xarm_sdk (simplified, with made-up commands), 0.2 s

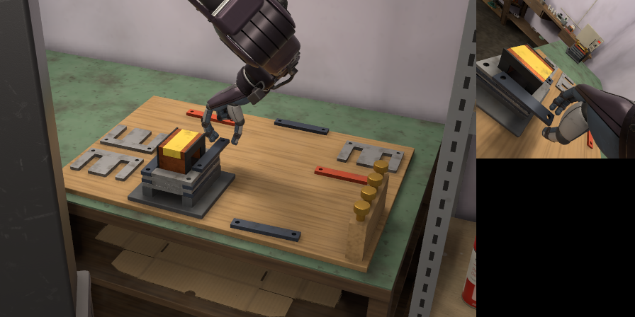R 346 -375 85, 0 0 -100, 54 84 0, 29, tips 12 17 105, 21 60 105, 5 59 105, -9 35 49, -18 34 46. Base. Camera -756 -202 700, 85 -15 -51, -17 -98 1
arm.set_servo_cartesian([346.0, -374.8, 85.5, -179.7, 0.1, 147.0])
arm.set_gripper_position(310)
arm.move_thumb(12.2, 17.5, 104.6)
arm.move_index(20.6, 59.5, 105.0)
arm.move_middle(5.4, 59.5, 105.0)
arm.move_ring(-8.8, 35.1, 49.3)
arm.move_little(-18.2, 33.6, 45.7)
base.move(0.0, 0.0, 0.0)

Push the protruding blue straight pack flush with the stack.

arm.set_servo_cartesian([362.7, -389.1, 85.3, -179.6, 0.2, 147.0])
arm.set_gripper_position(301)
arm.move_thumb(12.5, 17.9, 104.9)
arm.move_index(20.6, 60.4, 104.9)
arm.move_middle(5.4, 60.1, 105.0)
arm.move_ring(-8.8, 34.5, 52.9)
arm.move_little(-18.0, 33.3, 47.7)
base.move(-0.1, 0.0, 0.0)
